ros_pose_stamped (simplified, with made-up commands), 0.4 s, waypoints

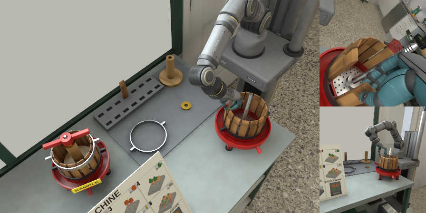R 446 185 174, -2 2 -100, -72 69 3, 6, tips 12 27 105, 20 46 105, 6 45 105. Base. Camera 1014 494 1024, -37 -46 -80, -73 69 -6
pose: {position: {x: 0.4461, y: 0.1855, z: 0.1740}, orientation: {x: 0.391, y: -0.920, z: -0.016, w: 0.005}}
gripper: {position: 0.0057}
thumb: {thumb_x: 0.0125, thumb_y: 0.0272, thumb_z: 0.1046}
index: {index_x: 0.0200, index_y: 0.0459, index_z: 0.1050}
middle: {middle_x: 0.0063, middle_y: 0.0452, middle_z: 0.1048}
base: {forward: 0.0000, left: 0.0000, turn_left: 0.000}

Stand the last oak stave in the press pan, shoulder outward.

pose: {position: {x: 0.4485, y: 0.1793, z: 0.2100}, orientation: {x: 0.368, y: -0.930, z: -0.017, w: 0.010}}
gripper: {position: 0.0274}
thumb: {thumb_x: 0.0124, thumb_y: 0.0186, thumb_z: 0.1046}
index: {index_x: 0.0200, index_y: 0.0584, index_z: 0.1051}
middle: {middle_x: 0.0058, middle_y: 0.0591, middle_z: 0.1049}
base: {forward: 0.0000, left: 0.0001, turn_left: 0.000}
